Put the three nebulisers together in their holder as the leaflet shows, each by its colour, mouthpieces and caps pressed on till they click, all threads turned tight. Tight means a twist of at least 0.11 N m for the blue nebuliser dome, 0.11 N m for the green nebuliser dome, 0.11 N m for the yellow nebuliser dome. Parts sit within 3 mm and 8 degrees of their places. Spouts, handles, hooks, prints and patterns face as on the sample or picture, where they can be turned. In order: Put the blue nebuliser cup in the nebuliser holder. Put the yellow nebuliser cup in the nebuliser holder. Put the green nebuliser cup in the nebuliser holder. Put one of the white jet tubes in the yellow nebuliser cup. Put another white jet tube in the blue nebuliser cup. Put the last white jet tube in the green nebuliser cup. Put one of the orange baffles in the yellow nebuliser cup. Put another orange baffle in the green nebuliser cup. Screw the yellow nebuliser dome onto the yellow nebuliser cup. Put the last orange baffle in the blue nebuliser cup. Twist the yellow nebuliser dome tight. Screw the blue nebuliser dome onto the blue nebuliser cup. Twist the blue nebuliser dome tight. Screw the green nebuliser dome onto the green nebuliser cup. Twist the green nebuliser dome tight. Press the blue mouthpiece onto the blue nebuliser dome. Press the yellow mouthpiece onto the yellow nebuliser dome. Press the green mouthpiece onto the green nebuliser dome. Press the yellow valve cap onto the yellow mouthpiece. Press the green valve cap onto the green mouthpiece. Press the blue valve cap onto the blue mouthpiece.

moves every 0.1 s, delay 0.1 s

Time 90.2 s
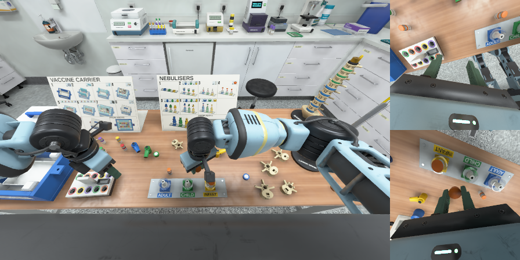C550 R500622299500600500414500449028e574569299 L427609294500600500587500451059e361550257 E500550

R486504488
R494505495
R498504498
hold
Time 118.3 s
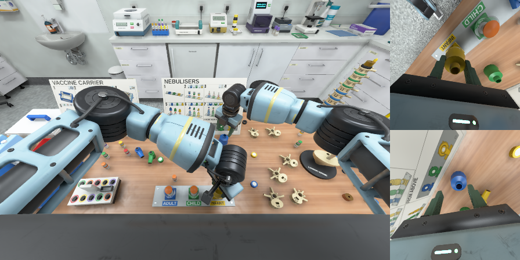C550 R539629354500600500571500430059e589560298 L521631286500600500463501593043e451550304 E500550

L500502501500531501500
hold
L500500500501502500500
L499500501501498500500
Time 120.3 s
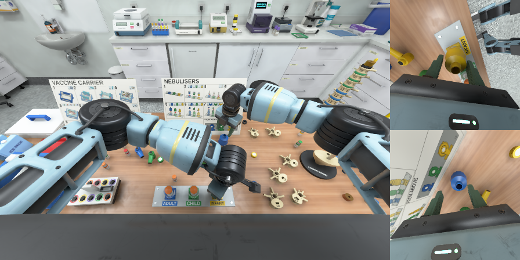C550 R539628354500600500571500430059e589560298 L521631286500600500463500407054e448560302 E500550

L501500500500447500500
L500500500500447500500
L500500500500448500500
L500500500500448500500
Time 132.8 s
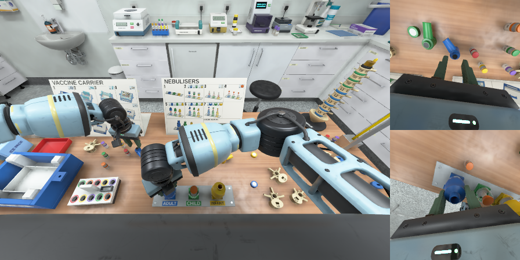C550 R476630288500600500590500544044e550565301 L428633334500600500401500512033e380546284 E500550

R499501501500547500500
R500501501499551500500
R500501501499552500500e503510497
R500501501499551500500
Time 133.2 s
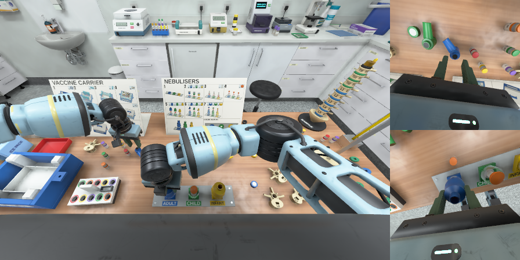C550 R476631288500600500593500463044e551570299 L428633334500600500401500512033e380547284 E500550

R500501501499551500500
R500501501499551500500
R499501501499552500500
R499501501499551500500
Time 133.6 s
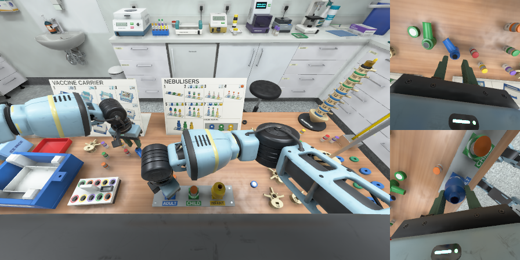C550 R476631288500600500550500414044e552576297 L428633334500600500401500512033e380547284 E500550

R499501501499551500500e501513495
R499501501499551500500
R499500501500551500500
R499500501500552500500
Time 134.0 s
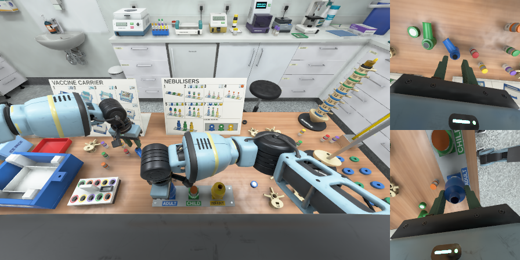C550 R476631288501600500476500403044e552581295 L428633334500600500401500512033e380546284 E500550

R499500501499551501500
R499500501499551501500e501515491
R500500501499551500500
R499500501499551500500
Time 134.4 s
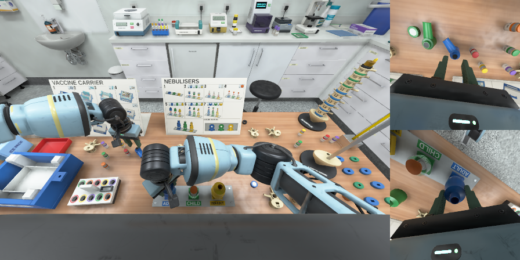C550 R476631288501600500411500455044e551589290 L428633334500600500401500512033e380546284 E500550

R499500501499551501500e500507496
R499500500500551501500e501501500
R499500500499551501500e501500500
R498500500499551501500e501499501
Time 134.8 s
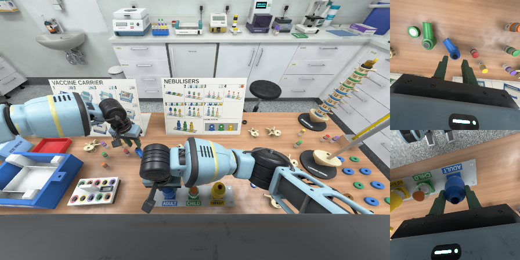C550 R477631288501600500405501530044e551591289 L428633334500600500401500512033e380546284 E500550

R498500500499550501500e501501500
R498500501500550502500
R498500501500548502510e499514489
R497500501500531502500
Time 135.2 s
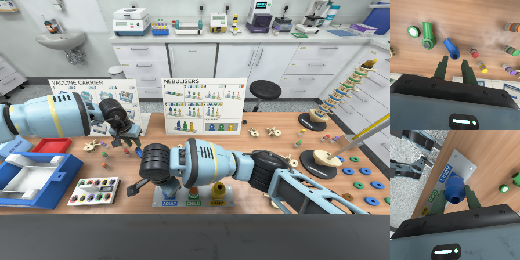C550 R477631288501600499442502581044e550594287 L428633334500600500401500512033e380546284 E500550

hold
hold
R500500500501497500500
R500500500501486500500
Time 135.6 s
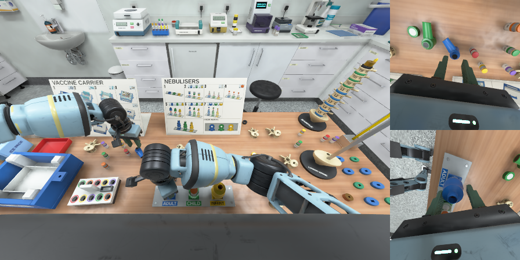C550 R476631288500600500448500586054e550594286 L428633334500600500401500512033e380546284 E500550

R500500500501472500500e503487510
R500500499501460500500e505475518
R500500499501452500500
R501500500501448500500e503479513
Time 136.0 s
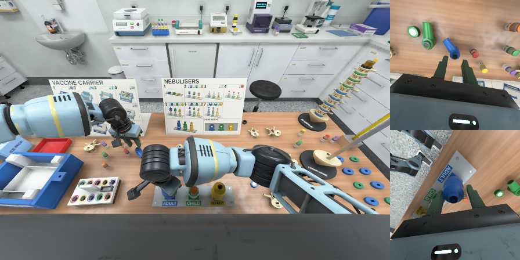C550 R476631288500600501411500546054e551586292 L428633334500600500401500512033e380546284 E500550

R501501499500447500500
R500500499501447500500
R500500500501447500500
R500500500501447500500e500483508
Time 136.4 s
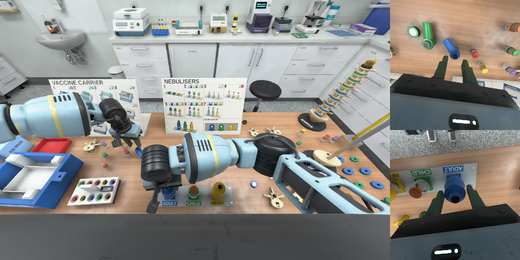C550 R476631288500600501405500468054e552579296 L428633334500600500401500512033e380546284 E500550

R500501499501448500500
R500500499501447501500
R500500500501448501500
R500500500501448500500
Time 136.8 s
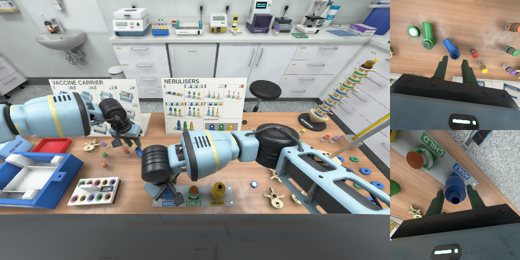C550 R476631288500600500456500410054e552573298 L428633334500600500401500512033e380546284 E500550

R500500500501447500500
R500500500501447500500
R500500500501447500500
R500500500501448500500
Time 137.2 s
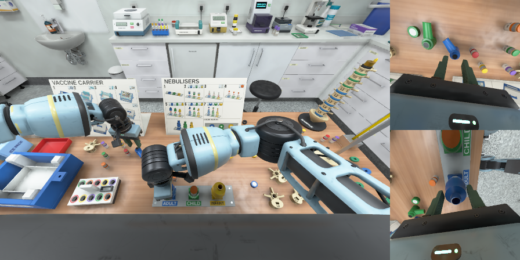C550 R476631288500600500534500406054e551568300 L428633334500600500401500512033e380546284 E500550

R500500500501448500500
R500500500501447500500
R500500499501447501500
R500500500501448501500
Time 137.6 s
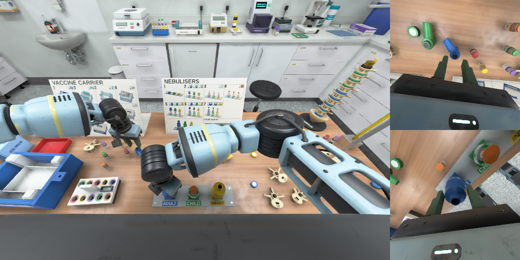C550 R476631288500600500591500458054e550564301 L428633334500600500401500512033e380546284 E500550

R501500500501448500500
R500500500501447500500e497488502
R500500500501447501500
R500500499501447501500
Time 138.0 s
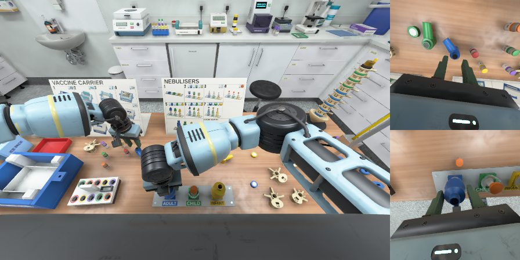C550 R476631288500600500590500544054e549560302 L428633334500600500401500512033e380546284 E500550

R500500499501448500500
R500500500501447500500
R500500501501451501500e498491501
R500500500500469501500
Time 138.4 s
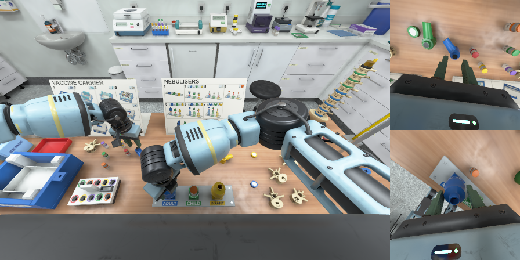C550 R476631288500600500543500590054e548556302 L428633334500600500401500512033e380547284 E500550

R500500500500489500500
R500501500
R500500500500500500485
hold
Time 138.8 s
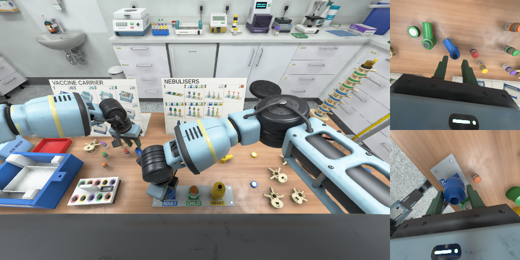C550 R476631288500600500534500594046e548556302 L428633334500600500401500512033e380547284 E500550

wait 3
R500500500500500500495
hold
hold
R500500500500514500500
R500500500500529500500
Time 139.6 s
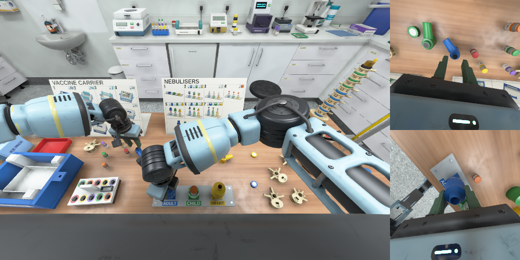C550 R476631288500600500541500591044e548556302 L428633334500600500401500512033e380547284 E500550

R500500500499541500500
R500500500499548499500e501506500
R500500500499550499500
R500500500499551500500
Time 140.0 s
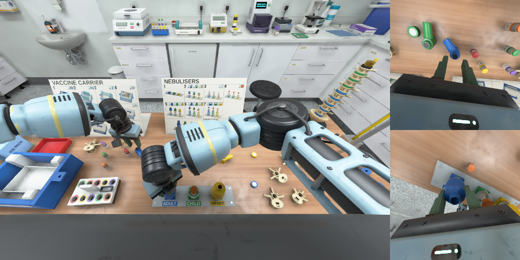C550 R476631288500600500589500545044e549559302 L428633334500600500401500512033e380546283 E500550

R500500500499551500500
R499500500499551500500e501507498
R499500500499551500500
R499500500499551500500
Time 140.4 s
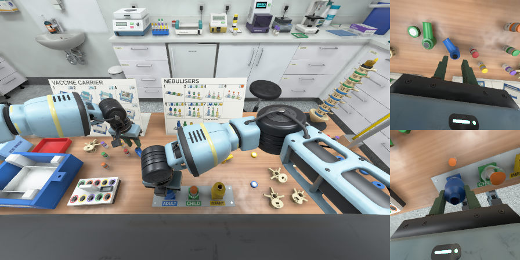C550 R476632288500600501596500471044e550563301 L428633334500600500401500512033e380546284 E500550

R499500500499550500500
R499500500499551500500e502509498
R499500500499551500500
R499500501499551501500
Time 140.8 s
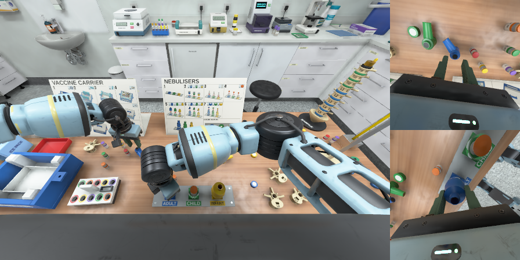C550 R476632288501600500549500413044e550567300 L428633334500600500401500512033e380546284 E500550

R500500501499551501500
R500500501499551500500e502511497
R500500501499551500500
R499500500499550500500
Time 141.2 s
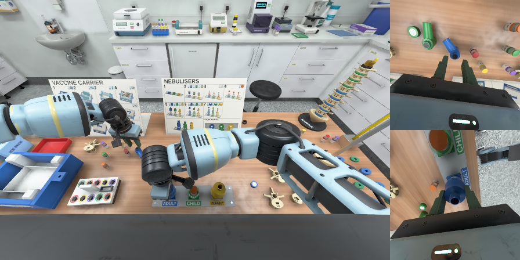C550 R476632288500600500475500403044e552573298 L428633334500600500401500512033e380546283 E500550

R500500500499551500500
R500500500499551500500e501512494
R499500500499551500500
R499500500498551500500
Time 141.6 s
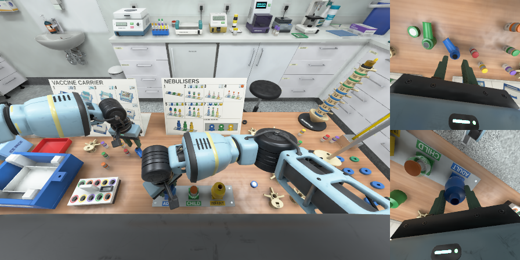C550 R476632288501600500415501448043e552579296 L428633335500600500401500512033e380546284 E500550

R499500500499550501500
R499500500499549501500e501513494
R499500500499539501500
R498500500499528501500
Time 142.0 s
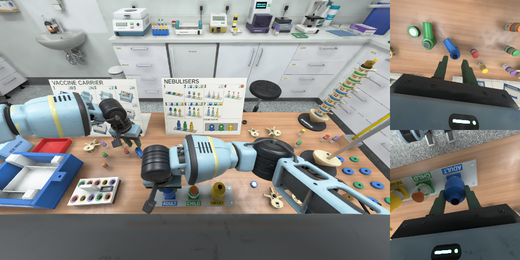C550 R477632288501600500401501513043e552585293 L428633334500600500401500512033e380546284 E500550

R498500500500523501500
R498500500500523501500
R498500501500523502500
R498500500500522502500
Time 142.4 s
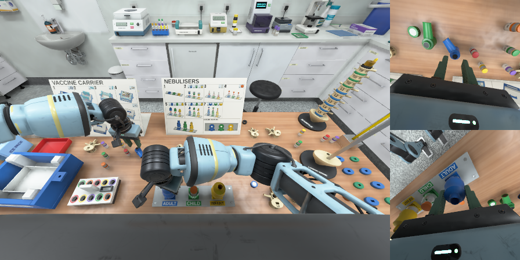C550 R477632288501600500410501544045e552588291 L428633334500600500401500512033e380546283 E500550

R497500499500515501500
R497500499500506501493
hold
R497500500500501502500
